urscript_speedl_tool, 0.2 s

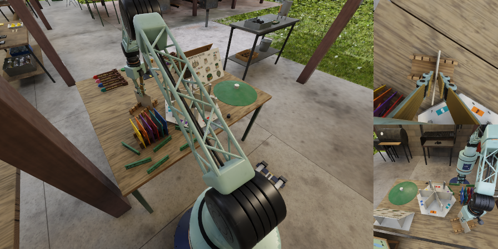R -360 695 958, -1 100 0, 49 0 87, 18. Base. Camera 848, 0 74 67, 100 0 0

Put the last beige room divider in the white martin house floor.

speedl(in_tool([0.000, 0.000, 0.000, 0.00, 0.00, 0.00]), a=5)
rq_move(255)
set_base([0.000, 0.000, 0.00])
